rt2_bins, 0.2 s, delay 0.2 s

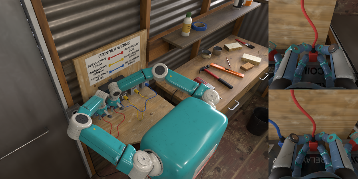R 539 37 950, 23 -1 -97, 73 66 16, 21, tips 0 -13 122, 14 0 122, 0 22 122, -20 0 122. L 544 137 949, 23 0 -97, -68 71 -16, 22, tips 0 14 122, 13 0 122, 0 -21 122, -20 0 123. Base. Camera -213 553 1964, 52 -51 -68, -70 -72 -1

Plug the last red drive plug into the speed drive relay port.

0 128 128 128 128 128 128 172 128 119 128 137 128 128 128 135 128 121 128 128 128 128 128 128 128 128 172 128 137 128 138 128 128 128 121 128 122 128 128 128 128 128
